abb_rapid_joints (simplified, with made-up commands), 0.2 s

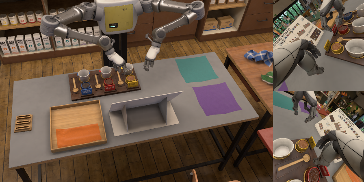R joints 94 68 -97 134 54 -45 65, 561 -103 962, 2 1 -100, 78 63 2, 44, tips 14 21 134, 26 81 136, 7 81 135, -11 44 71. L joints 87 68 -88 134 57 -49 59, 564 100 963, 2 -1 -100, -76 66 -2, 44, tips 14 -20 134, 25 -81 136, 7 -81 135, -11 -43 71. Torso joints 646. Base. Camera 1860 -404 2231, -64 21 -74, 28 96 3
T_ROB_R: MoveAbsJ [93.9,68.2,-97.1,134.4,53.8,-45.4,65.0], v10, fine, tool0;
T_ROB_R: g_MoveTo 44.2;
T_ROB_R: Set_thumb [13.6,20.6,134.4];
T_ROB_R: Set_index [25.6,81.0,135.5];
T_ROB_R: Set_middle [7.1,81.0,135.4];
T_ROB_R: Set_ring [-10.6,43.5,71.3];
T_ROB_L: MoveAbsJ [87.2,67.6,-88.1,133.8,56.8,-49.1,58.8], v10, fine, tool0;
T_ROB_L: g_MoveTo 44.1;
T_ROB_L: Set_thumb [13.6,-20.5,134.2];
T_ROB_L: Set_index [25.5,-80.9,135.9];
T_ROB_L: Set_middle [6.9,-80.6,135.5];
T_ROB_L: Set_ring [-10.8,-43.2,71.5];
Set_torso [645.6];
Set_base [0.0,0.0,0.0];

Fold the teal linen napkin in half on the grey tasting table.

T_ROB_R: g_MoveTo 44.3;
T_ROB_R: Set_thumb [14.1,20.3,134.4];
T_ROB_R: Set_index [25.6,81.2,135.5];
T_ROB_R: Set_ring [-10.6,43.5,71.4];
T_ROB_L: MoveAbsJ [87.2,67.7,-88.1,133.8,56.8,-49.1,58.8], v400, fine, tool0;
T_ROB_L: g_MoveTo 44.2;
T_ROB_L: Set_thumb [14.1,-20.2,134.2];
Set_base [-17.2,63.8,-0.1];
